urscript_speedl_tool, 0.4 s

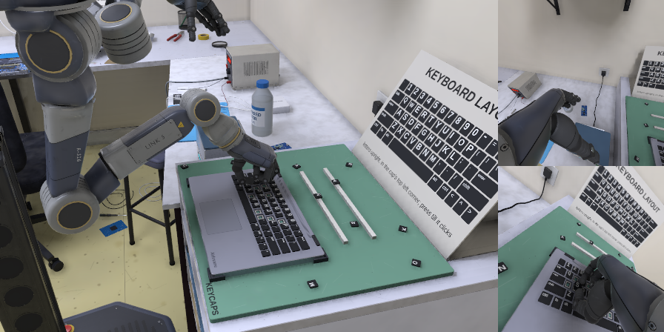R 16 573 846, 2 100 1, 99 -2 15, 4, tips 17 32 107, 18 58 109, 7 45 64, -10 42 58, -22 41 53. L -103 324 1167, 35 86 -36, -65 -6 -76, 96, tips 15 12 123, 21 -106 124, 4 -106 125, -13 -107 122, -28 -104 102. Base. Camera 607, 0 53 85, 100 0 0

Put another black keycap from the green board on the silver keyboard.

speedl(in_tool([0.002, -0.001, 0.010, 0.03, 0.00, 0.02]), a=5) # right
rq_move(255) # right
set_thumb([0.000, 0.000, 0.000]) # right
set_index([0.000, 0.000, 0.000]) # right
set_middle([0.000, 0.000, 0.000]) # right
set_ring([0.000, 0.000, 0.000]) # right
set_little([0.000, 0.000, 0.000]) # right
speedl(in_tool([0.000, 0.000, 0.000, 0.00, 0.00, 0.00]), a=5) # left
rq_move(0) # left
set_thumb([0.000, 0.000, 0.000]) # left
set_index([0.000, 0.000, 0.000]) # left
set_middle([0.000, 0.000, 0.000]) # left
set_ring([0.000, 0.000, 0.000]) # left
set_little([0.000, 0.000, 0.000]) # left
set_base([0.000, 0.000, 0.000])
